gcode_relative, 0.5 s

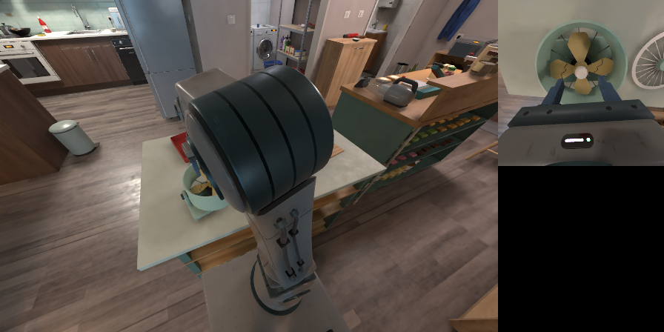R 433 101 166, 1 -1 -100, 22 -98 1, 66. Base. Head -22 46. Camera -2 120 599, 64 -26 -72, -38 -93 0

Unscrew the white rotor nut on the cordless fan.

G91 G1 X0.6 Y0.2 Z-41.4 A0.0 B0.0 C-1.6 S65.9
